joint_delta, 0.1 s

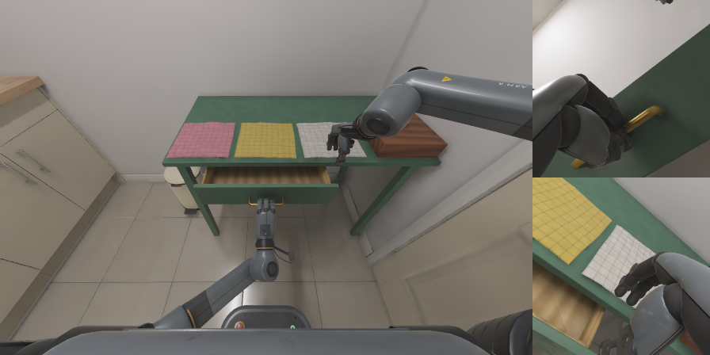R joints 86 89 -81 113 -104 57 -129, 552 -218 914, 0 1 -100, 100 -1 0, 54, tips 17 11 123, 27 82 125, 6 82 124, -13 41 66. L joints 0 12 -50 76 -119 -62 130, 501 -12 705, 94 0 -33, -33 -1 -94, 0, tips 17 -44 122, 24 -54 124, 6 -51 124, -14 -58 120. Torso joints 533. Base. Head 0 49. Camera 131 -1 1285, 66 0 -75, 0 -100 0

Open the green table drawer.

R501503501505499501503501t500500500i500500500m500500500r500500500 L484506492519495490492500t505470482i498520490m500510495r500504498 B500500500 E500500
